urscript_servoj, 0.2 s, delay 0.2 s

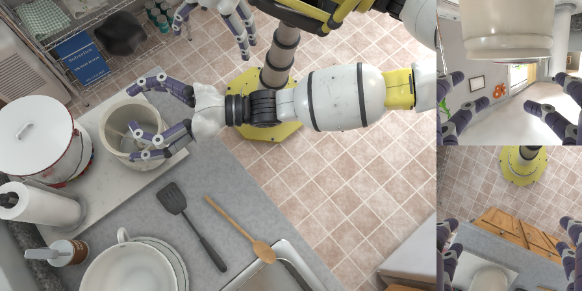R joints 122 32 -85 116 124 -97 -9, 450 -129 228, 0 0 -100, -12 99 0, 202, tips 29 -117 235, 29 116 235, -29 116 235, -29 -116 235. L joints 126 20 -129 105 -44 -24 74, 808 -156 273, 51 -85 -9, 86 51 4, 185, tips 29 106 235, 29 -104 234, -29 -55 234, -29 43 221. Torso joints 542. Camera 985 199 999, -28 -16 -95, -50 86 0
servoj([2.1298, 0.5563, -1.4751, 2.0323, 2.1725, -1.6898, -0.1505]) # right
rq_move(0) # right
set_thumb([0.029, -0.117, 0.235]) # right
set_index([0.029, 0.116, 0.235]) # right
set_middle([-0.029, 0.116, 0.235]) # right
set_ring([-0.029, -0.116, 0.235]) # right
servoj([2.2030, 0.3465, -2.2458, 1.8304, -0.7739, -0.4186, 1.2959]) # left
rq_move(21) # left
set_thumb([0.029, 0.106, 0.235]) # left
set_index([0.029, -0.104, 0.234]) # left
set_middle([-0.029, -0.055, 0.234]) # left
set_ring([-0.029, 0.043, 0.221]) # left
set_torso([0.542])

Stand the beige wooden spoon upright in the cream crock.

servoj([2.1304, 0.5554, -1.4752, 2.0315, 2.1733, -1.6910, -0.1502]) # right
servoj([2.3543, 0.3716, -2.3310, 1.8695, -0.9092, -0.2778, 1.1808]) # left
rq_move(79) # left
set_thumb([0.029, 0.077, 0.235]) # left
set_index([0.029, -0.083, 0.234]) # left
set_middle([-0.029, -0.035, 0.211]) # left
set_ring([-0.029, 0.026, 0.211]) # left
